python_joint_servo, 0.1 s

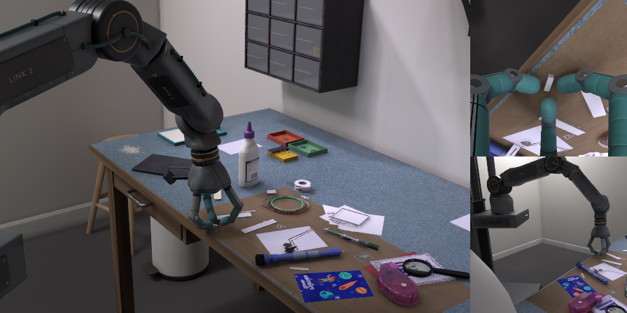R joints 17 71 68 -23 45 2, 656 -210 6, 2 -14 -99, 93 -36 7, 22, tips 0 -19 133, 16 9 132, -16 9 132. Torso joints 503. Camera -466 -712 651, 86 35 -37, 38 -92 1
arm.servo_j([0.289, 1.233, 1.190, -0.408, 0.781, 0.039])
arm.gripper.move(0.022)
arm.move_thumb(0.000, -0.019, 0.133)
arm.move_index(0.016, 0.009, 0.132)
arm.move_middle(-0.016, 0.009, 0.132)
torso.move(0.503)

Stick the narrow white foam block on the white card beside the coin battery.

arm.servo_j([0.289, 1.241, 1.187, -0.408, 0.775, 0.042])
arm.move_index(0.017, 0.010, 0.133)
arm.move_middle(-0.017, 0.009, 0.133)
